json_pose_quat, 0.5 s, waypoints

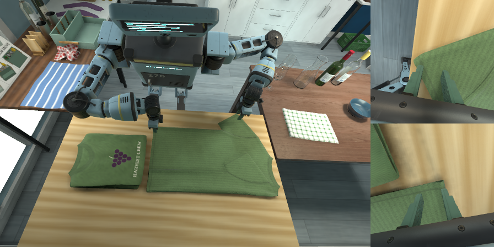R 338 -42 45, 0 1 -100, -100 0 0, 35. L 215 467 43, 0 -1 -100, 100 -1 0, 35. Base. Camera 817 66 890, -52 6 -85, -2 100 9
{"right": {"position": [0.338, -0.042, 0.045], "rotation": [0.003, -0.706, 0.708, 0.003], "gripper": 0.035}, "left": {"position": [0.215, 0.467, 0.043], "rotation": [0.005, 0.709, 0.705, -0.003], "gripper": 0.035}, "base": [0.000, 0.000, 0.000]}

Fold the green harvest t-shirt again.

{"right": {"position": [0.340, -0.040, 0.016], "rotation": [0.003, -0.707, 0.708, 0.003]}, "left": {"position": [0.210, 0.469, 0.015], "rotation": [0.004, 0.709, 0.705, -0.004]}}
